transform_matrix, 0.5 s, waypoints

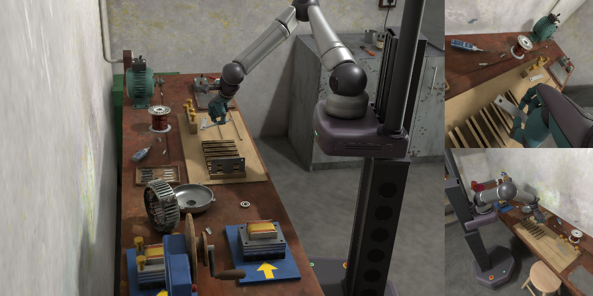R 483 -186 135, -11 13 -99, 55 -82 -17, 7, tips 18 31 107, 18 62 108, 6 45 64, -10 43 57, -22 42 51. Base. Camera 387 1650 994, 4 -89 -46, -100 -5 2
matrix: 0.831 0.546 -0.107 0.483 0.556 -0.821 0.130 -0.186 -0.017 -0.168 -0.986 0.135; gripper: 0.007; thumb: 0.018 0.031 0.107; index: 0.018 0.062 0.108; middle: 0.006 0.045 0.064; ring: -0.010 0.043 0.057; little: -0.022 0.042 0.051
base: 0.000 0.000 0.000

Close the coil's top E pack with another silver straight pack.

matrix: 0.928 0.304 -0.216 0.406 0.334 -0.936 0.114 0.016 -0.167 -0.178 -0.970 0.134; gripper: 0.000; thumb: 0.019 0.042 0.100; index: 0.020 0.050 0.102; ring: -0.010 0.043 0.056
